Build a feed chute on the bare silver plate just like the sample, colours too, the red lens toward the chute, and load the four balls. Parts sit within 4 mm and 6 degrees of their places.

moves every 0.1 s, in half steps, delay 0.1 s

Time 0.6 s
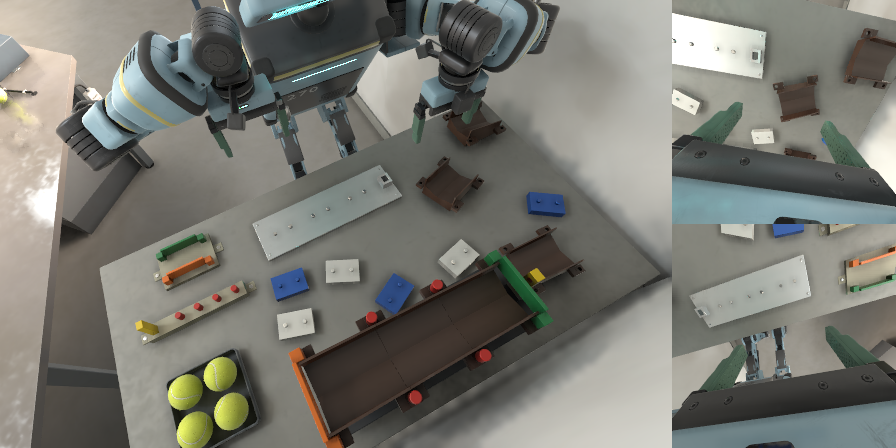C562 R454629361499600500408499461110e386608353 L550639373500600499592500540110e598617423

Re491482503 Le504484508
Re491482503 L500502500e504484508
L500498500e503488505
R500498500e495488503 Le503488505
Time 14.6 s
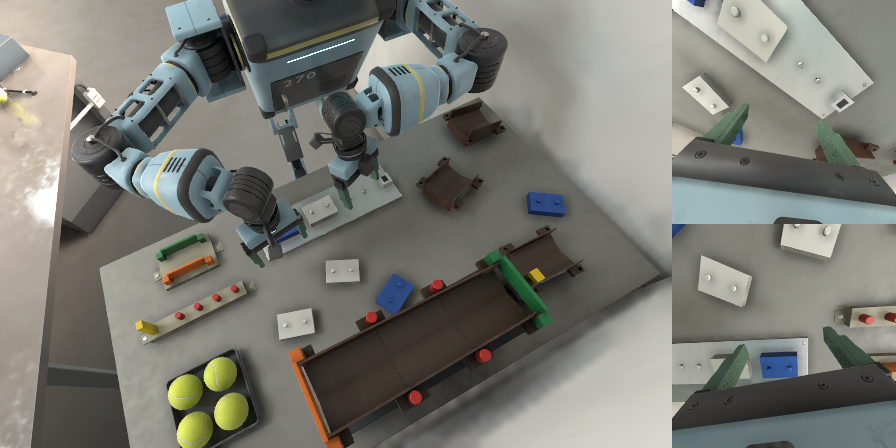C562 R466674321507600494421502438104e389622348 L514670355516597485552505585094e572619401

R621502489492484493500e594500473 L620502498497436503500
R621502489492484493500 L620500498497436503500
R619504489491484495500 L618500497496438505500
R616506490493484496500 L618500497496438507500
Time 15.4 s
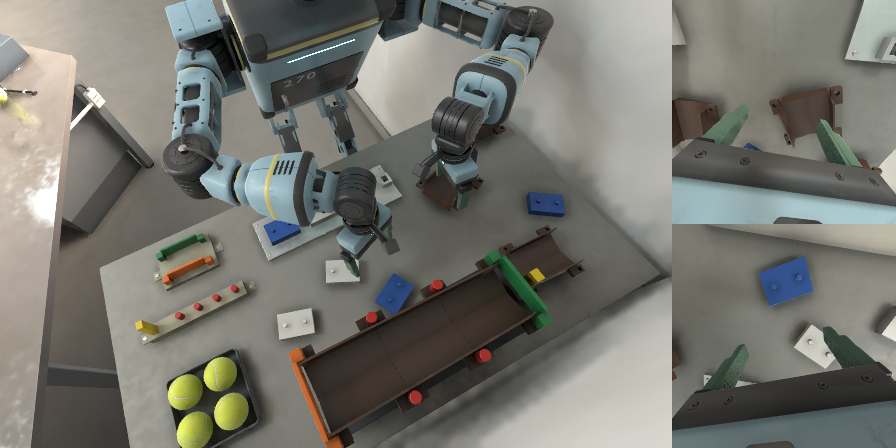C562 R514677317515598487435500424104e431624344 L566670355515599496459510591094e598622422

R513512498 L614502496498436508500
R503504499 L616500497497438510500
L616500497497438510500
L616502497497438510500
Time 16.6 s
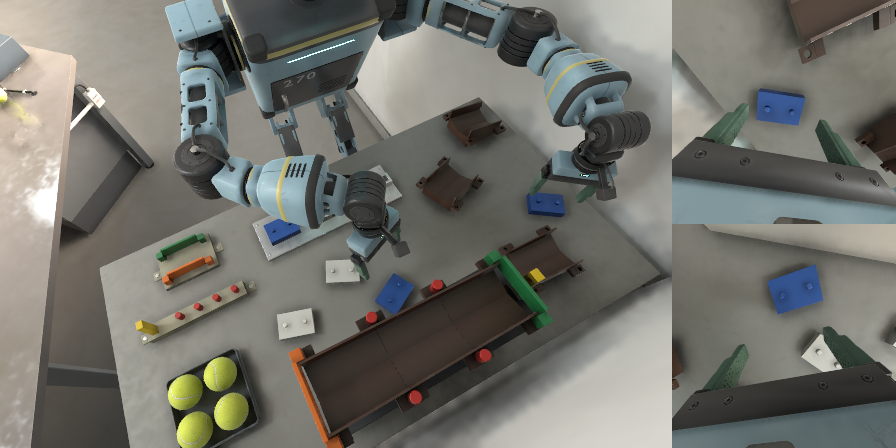C562 R515679317516598487436500424104e432625344 L622679353500600500403500522094e602627428

hold
hold
B501498501
B504491505
B507483509
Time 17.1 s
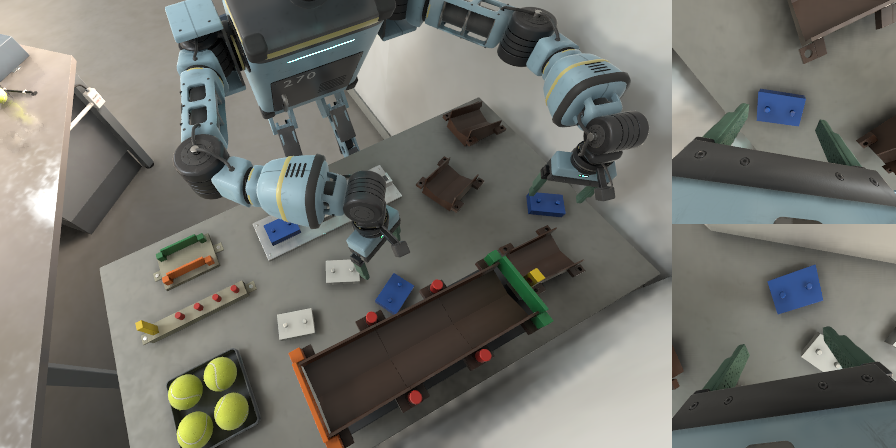C562 R515679317515598487436500423104e432625343 L622679353500600499403500522094e601627427

B510476513
B512473515
B512473515
B510477513
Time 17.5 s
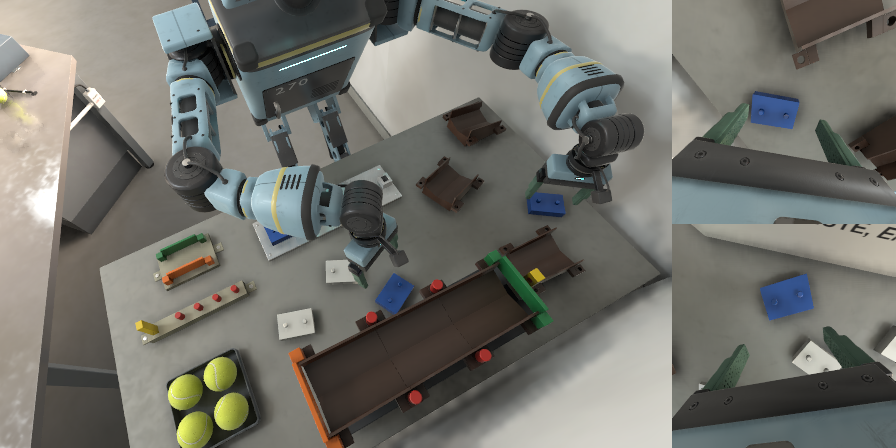C562 R513679310516598487439500421104e429625333 L619679351500600500402501519094e595627424

B507484509
hold
hold
hold
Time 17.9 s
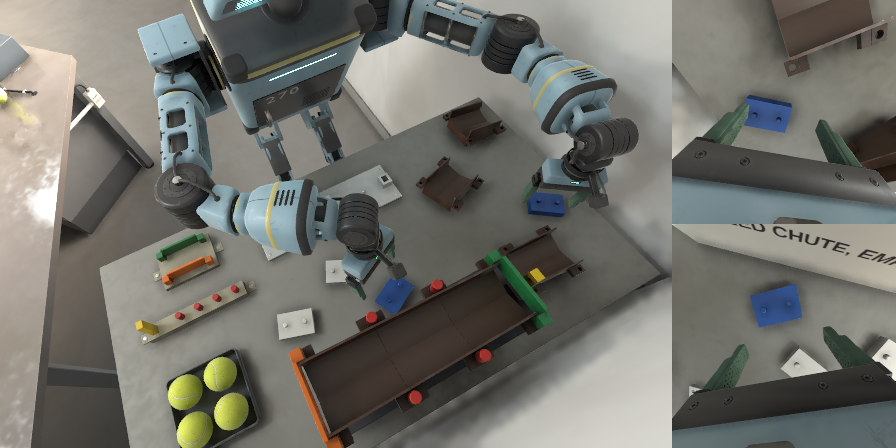C562 R512679306516598488441500420104e428625329 L617679349501600500401501517094e592627423

hold
hold
hold
hold
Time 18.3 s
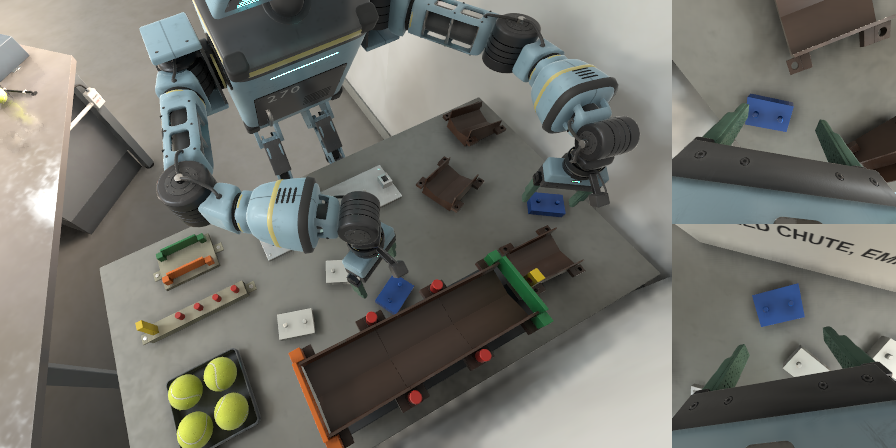C562 R513679307516598488441500420104e428625329 L617679350500600500401501517094e592627423

hold
R511488493 L511488505500500500510
R522480482 L524480512
R539490470 L540494519
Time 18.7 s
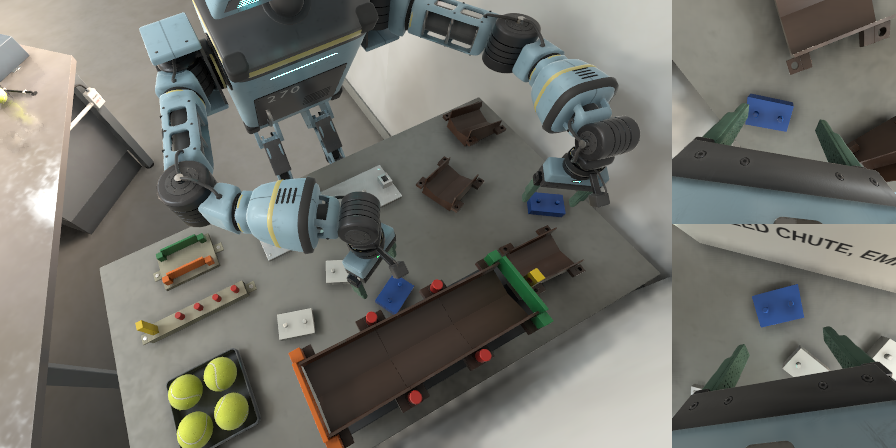C562 R514677305517598488441500420104e431624330 L619677351501600500401501517104e593626424

R546514466 L547514523
R532530477 L533526516
R514532490 L511528505
R501520496 L500518500500500500500
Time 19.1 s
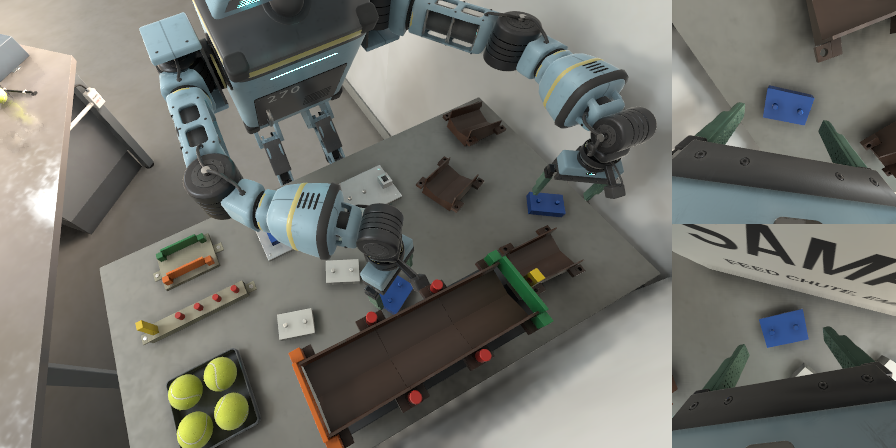C562 R522680300516598488441500420104e441626333 L626681355500600500401500517104e593628425

hold
hold
hold
hold
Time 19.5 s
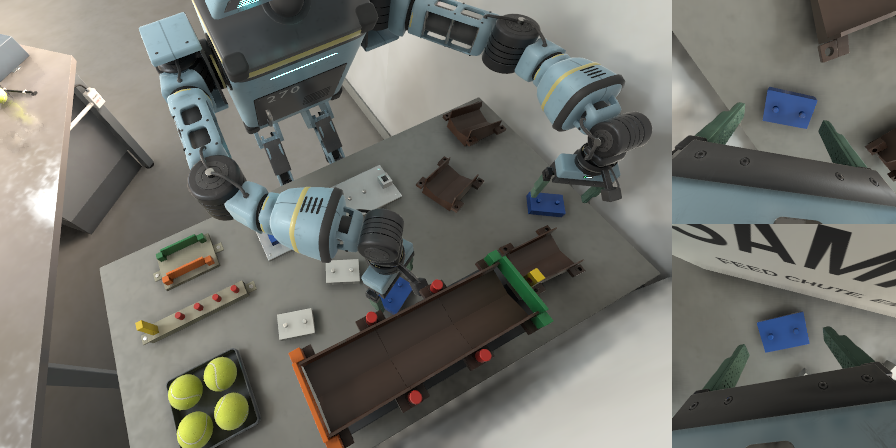C562 R522682300516598488441500420104e440627333 L626682355500600500401500517104e593629424

R501518503 L490514505
R501538504 L484530510
R501548503499498502500 L489542507
R502546501 L497546503
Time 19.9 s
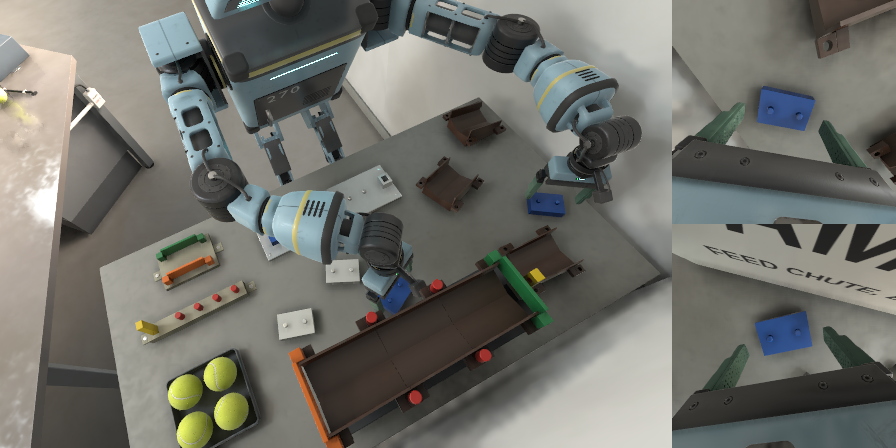C562 R522688300516598488441499419104e441630334 L624688356500600500401500516104e594631427

R500542500 L500540500
R498530499 L500530500500498500500
R498516499 L500514500
hold
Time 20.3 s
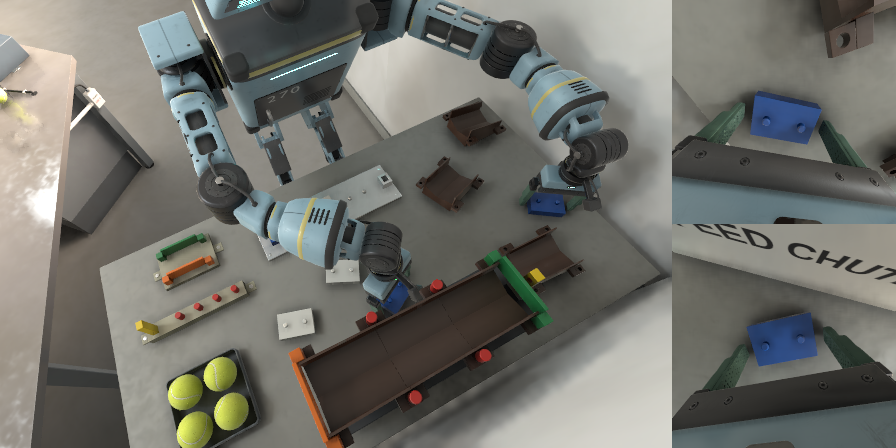C562 R522695300516598488441499419104e441634334 L624694356500600500401500516104e594634427

L500500500
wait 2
R500498500500500500460 L500500500500500500460
R500500500499500502460 L500500500500500500460
R500500500500500500460 L500500500500500500460
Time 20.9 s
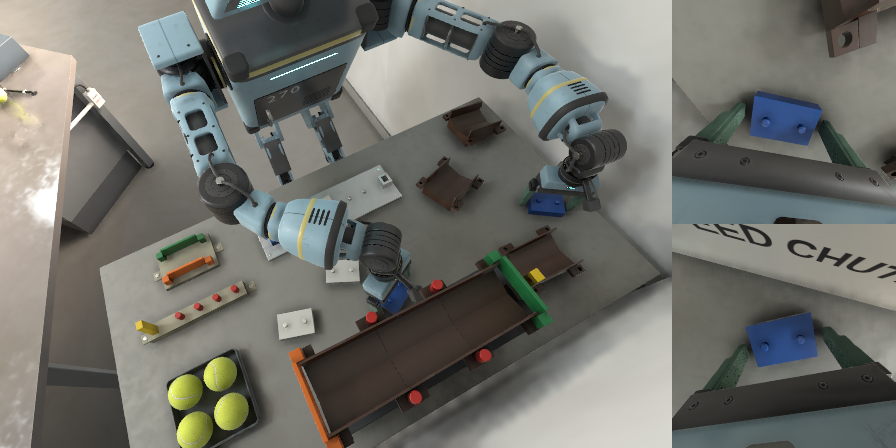C562 R522695300515598488441499419088e442633334 L624694356500600500401500516089e594634427

R502500501500500500460 L500500500500500500460
R500500500502500501490 L500500500500500500490
R500500500500500500490 L500500500500500500490
R500490500500500500490 L500488500500500500490
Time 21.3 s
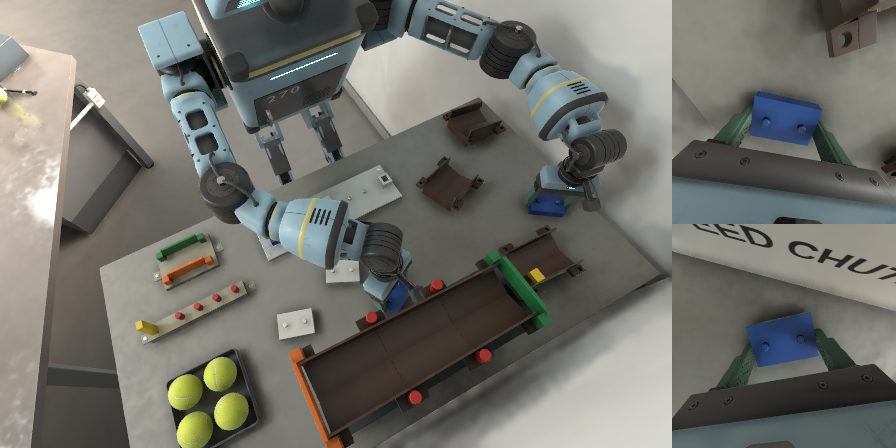C562 R522695300515598488441499419079e442633334 L624694356500600500401500516079e594634427

R499470502 L500470500
R493446510500504500500 L494442500500496500500
R480428525500508500500 L485416502500490500500
R464426547500514500500 L468402503500484500500
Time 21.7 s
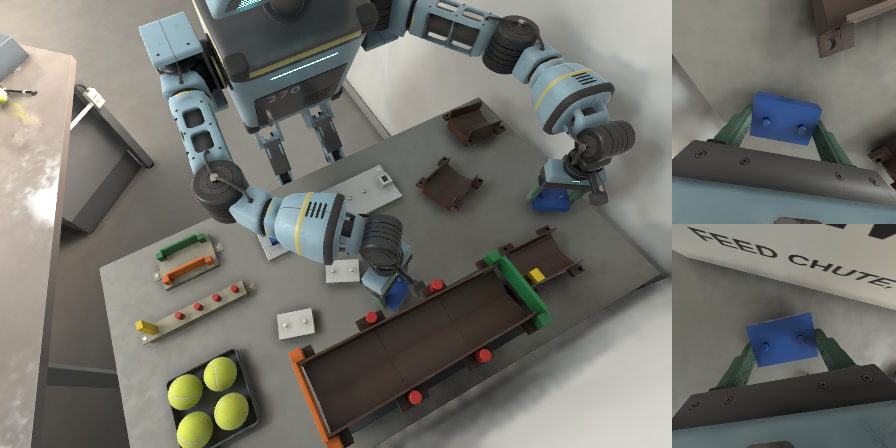C562 R521687302515598487440499420079e440630333 L623685356500600499401500514079e595632428

R447442569500520500500 L446404506500478500500
R436462583502522501500 L422420509502476501500
R433478588502522501500 L404442512502474501500
R432490590502522501500 L392466510502474501500
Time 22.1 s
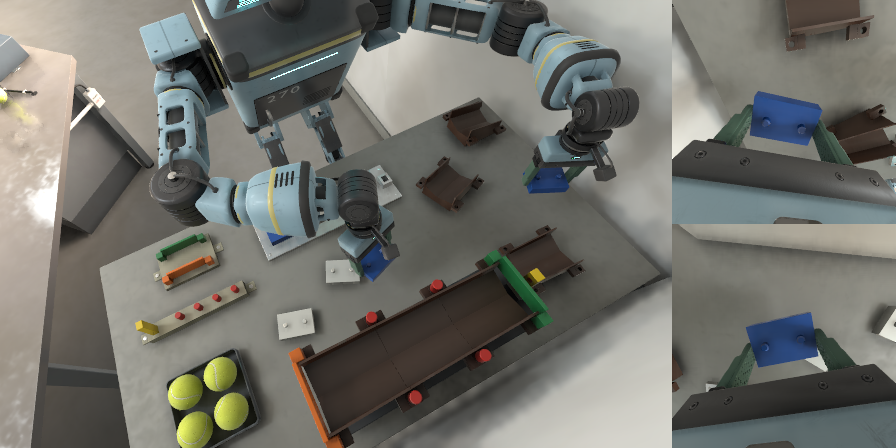C562 R507675319513598484427499431079e423623328 L607665358501600500400501495079e598623433

R430498591502522501500 L385484512501474503500
R429502593502522501500 L381494513501472503500e500498500
R429502593500522500500 L381498513500472500500e497498495
R432506592500522500500 L381502513500474500500e493500483
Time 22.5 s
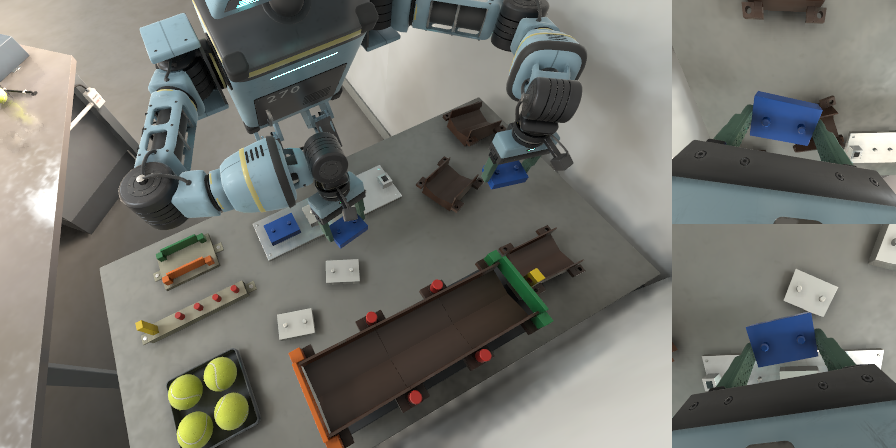C562 R492675339511598482417499444079e412622327 L582663360501600499403501474079e598623434

R432512590502522501500 L381506513501474503500e490504478
R442518578502516501500 L385508512501476503500
R456526560502510501500 L394514511500480500500
R472530537 L416520507500488500500
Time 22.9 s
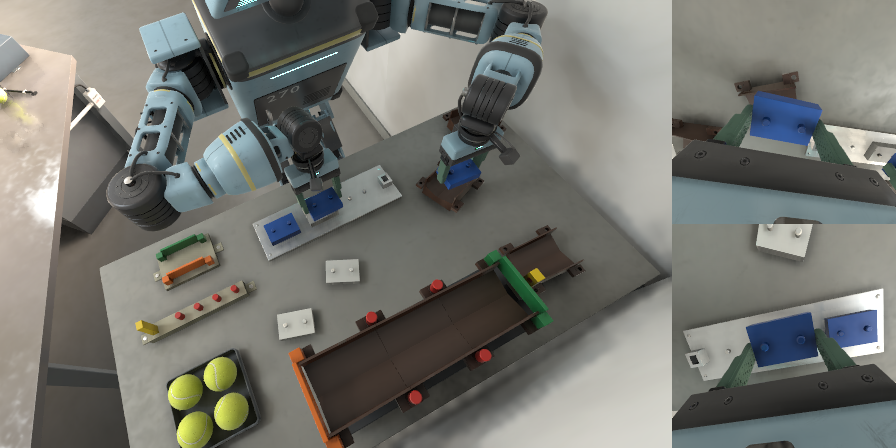C562 R481677354510598481411500454079e408623327 L560664362501600500409501459079e596623430

R489524515e498508499 L448522505501494503500
R499514504 L474518502
R502506501 L491510501
hold
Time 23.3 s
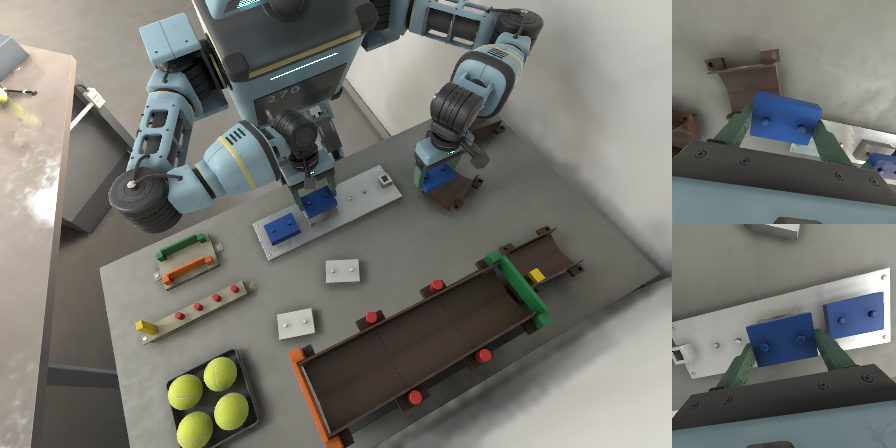C562 R478682358509598482411500455079e408625327 L550668363500600500411500455079e594626425

R500500500
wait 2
R500502500
R501504498
R501506498
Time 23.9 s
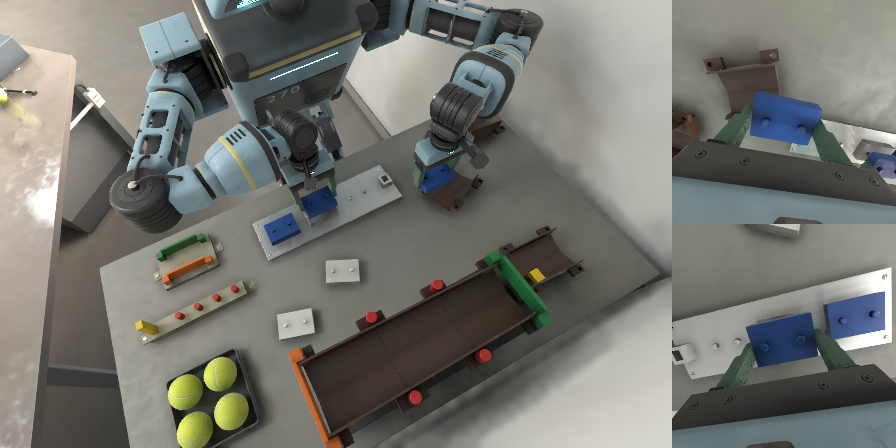C562 R478682357509598482411500455079e408625327 L550668363500600500411500455079e594626425

R499508497
R499508497
R499506497
R500508500
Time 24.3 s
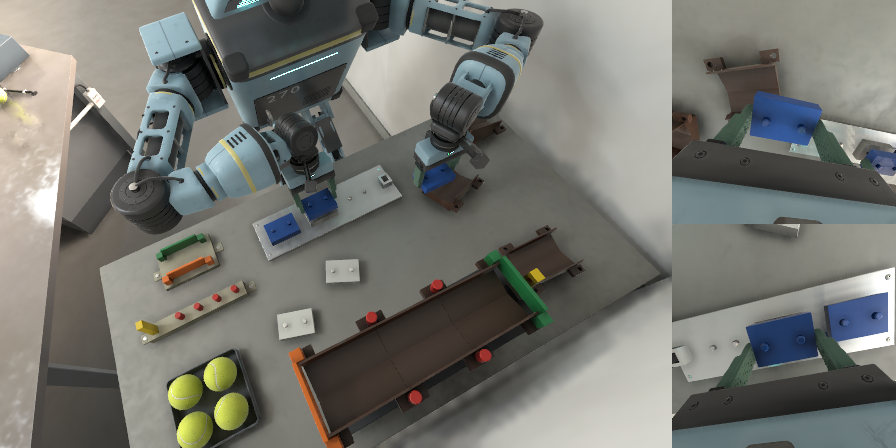C562 R478684357509598482411500455079e407626327 L550668363500600500411500455079e594626425

R500510500
R500510500
R500510500
R500512500
